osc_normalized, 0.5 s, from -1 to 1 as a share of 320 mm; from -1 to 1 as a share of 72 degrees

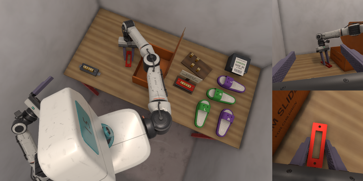R 540 -248 836, -36 15 -92, 40 92 0, 41. L 384 166 1122, 51 -86 0, -85 -51 14, 128. Base. Camera 54 -131 1940, 22 -8 -97, -33 -95 0

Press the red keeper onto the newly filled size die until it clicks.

[0.040, 0.049, 0.128, -0.051, -0.011, -0.058, 0.52, 0.000, 0.000, 0.000, 0.000, 0.000, 0.000, -1.00, 0.000, 0.000, 0.000]
